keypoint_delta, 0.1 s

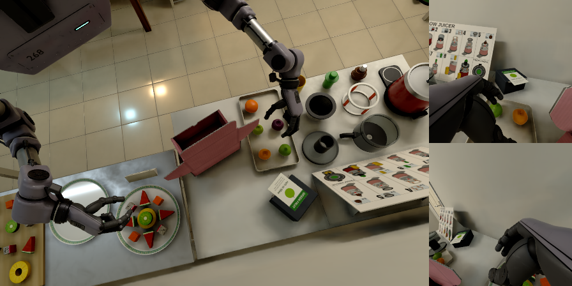R -337 691 30, 64 64 43, 56 0 -83, 31, tips 15 24 124, 22 69 125, 5 69 125, -11 40 66, -27 38 60. L 140 820 318, -50 76 -42, -65 0 76, 75, tips 15 -2 124, 25 -91 125, 5 -92 125, -11 -40 66, -27 -37 60. Base. Camera 938, -10 95 30, 99 10 0

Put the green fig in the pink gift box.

R500500499502500498497500505t500500500i500500501m500500500r500500501l500500500 L537508463502502498504501500t500499500i500500500m500501499r500500500l500500500
